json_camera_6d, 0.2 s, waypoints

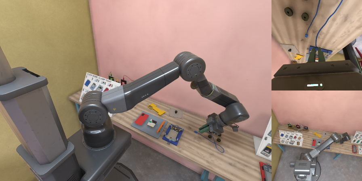R 399 240 812, -46 58 67, -26 64 -72, 8. Base. Camera 711, 2 -85 -52
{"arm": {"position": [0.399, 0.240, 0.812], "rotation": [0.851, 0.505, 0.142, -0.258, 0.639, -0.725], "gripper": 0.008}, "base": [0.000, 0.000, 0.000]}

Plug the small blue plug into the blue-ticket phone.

{"arm": {"position": [0.411, 0.211, 0.787], "rotation": [0.914, 0.360, 0.184, -0.141, 0.711, -0.689], "gripper": 0.000}, "base": [0.000, 0.000, 0.000]}
